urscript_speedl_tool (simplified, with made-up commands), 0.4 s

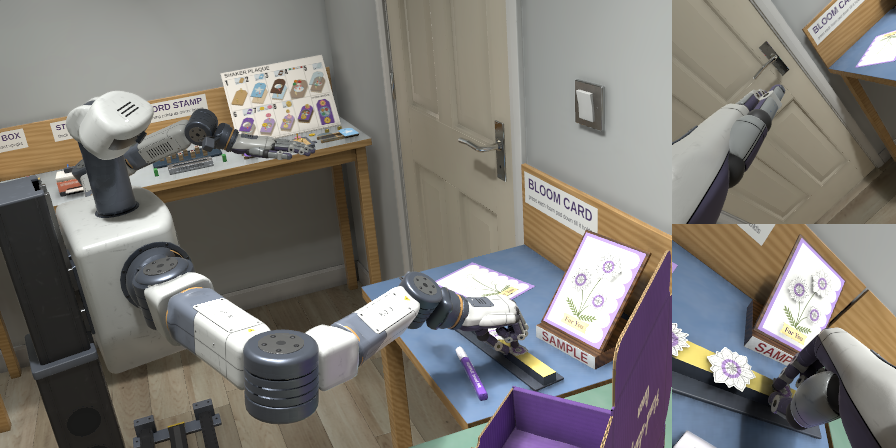R 213 719 1100, 37 92 10, 90 -38 23, 0, tips 15 35 123, 16 54 126, 7 44 73, -10 40 65, -21 39 59. L -219 563 1716, 34 94 1, -94 34 -3, 29, tips 55 -104 74, 27 -143 97, 4 -153 102, -17 -145 97, -40 -123 85. Base. Camera 757, -5 38 92, 99 13 0

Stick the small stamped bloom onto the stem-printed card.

right: speedl(in_tool([-0.003, 0.003, -0.007, 0.00, 0.00, 0.00]), a=5)
right: rq_move(254)
right: set_thumb([-0.001, 0.003, 0.000])
right: set_index([0.000, -0.004, -0.001])
right: set_middle([0.000, 0.000, -0.009])
right: set_ring([0.000, 0.001, -0.006])
right: set_little([-0.001, 0.003, -0.006])
left: speedl(in_tool([0.000, 0.000, 0.000, 0.00, 0.00, 0.00]), a=5)
left: rq_move(178)
left: set_thumb([0.000, 0.000, 0.000])
left: set_index([0.000, 0.000, 0.000])
left: set_middle([0.000, 0.000, 0.000])
left: set_ring([0.000, 0.000, 0.000])
left: set_little([0.000, 0.000, 0.000])
set_base([0.000, 0.000, 0.000])
